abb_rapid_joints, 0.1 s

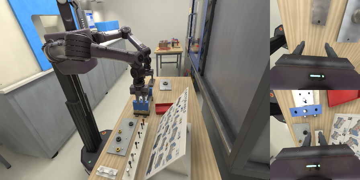R joints 101 34 -119 92 -67 8 61, 513 -183 160, 0 0 -100, 100 -7 1, 26. L joints 96 41 -127 87 -57 6 44, 510 263 89, 0 0 -100, 100 -6 0, 72. Torso joints 862. Base. Camera 644 -829 624, -21 85 -49, 98 18 -10
T_ROB_R: MoveAbsJ [100.9,34.2,-118.8,92.0,-66.8,7.7,61.3], vmax, fine, tool0;
T_ROB_R: g_MoveTo 26.4;
T_ROB_L: MoveAbsJ [96.2,40.6,-126.9,87.4,-57.1,5.9,43.6], vmax, fine, tool0;
T_ROB_L: g_MoveTo 71.9;
Set_torso [861.8];
Set_base [0.0,0.0,0.0];

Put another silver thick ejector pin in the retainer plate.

T_ROB_R: MoveAbsJ [102.7,40.2,-122.9,92.6,-64.8,8.1,55.9], vmax, fine, tool0;
T_ROB_L: MoveAbsJ [96.3,40.6,-126.9,87.5,-57.2,5.9,43.6], vmax, fine, tool0;
Set_torso [860.9];
